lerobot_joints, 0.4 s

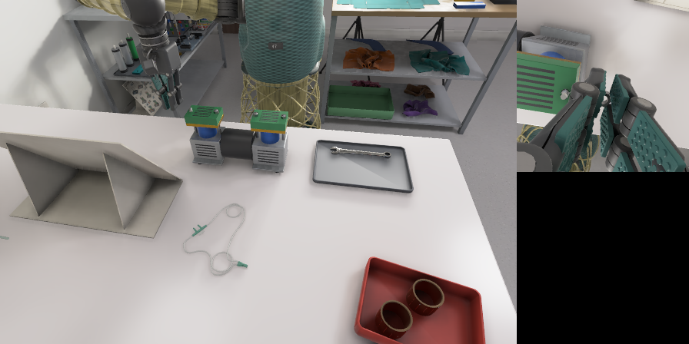R joints 116 46 76 98 108 93 -119, 753 -227 197, 0 0 -100, -18 -98 0, 8. Torso joints 433. Base. Camera 1403 111 603, -69 -13 -71, -13 99 -5
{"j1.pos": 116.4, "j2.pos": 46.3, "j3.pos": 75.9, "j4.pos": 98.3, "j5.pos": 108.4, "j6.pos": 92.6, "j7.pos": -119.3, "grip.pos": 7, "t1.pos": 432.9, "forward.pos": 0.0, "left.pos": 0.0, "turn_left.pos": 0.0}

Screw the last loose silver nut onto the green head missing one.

{"j1.pos": 114.3, "j2.pos": 42.2, "j3.pos": 78.7, "j4.pos": 96.3, "j5.pos": 108.1, "j6.pos": 93.2, "j7.pos": -142.2, "grip.pos": 0, "t1.pos": 433.9, "forward.pos": 0.0, "left.pos": 0.0, "turn_left.pos": 0.0}
